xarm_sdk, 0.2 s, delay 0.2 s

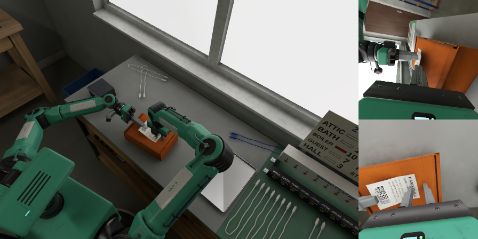R 568 -61 886, 1 0 -100, -8 -100 0, 28. L 578 54 899, -7 -96 -26, 3 26 -96, 0. Base. Camera 46 -413 1888, 54 26 -80, 47 -88 4
right.set_servo_cartesian([568.3, -60.6, 886.3, -180.0, -0.4, -4.8])
right.set_gripper_position(214)
left.set_servo_cartesian([577.8, 53.8, 898.7, -105.3, 0.6, 175.6])
left.set_gripper_position(1)
base.move(0.0, 0.0, 0.0)

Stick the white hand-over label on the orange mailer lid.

right.set_servo_cartesian([567.7, -61.1, 881.5, -180.4, 0.0, -4.8])
right.set_gripper_position(215)
left.set_servo_cartesian([577.9, 52.4, 899.4, -105.6, 0.2, 175.1])
left.set_gripper_position(117)
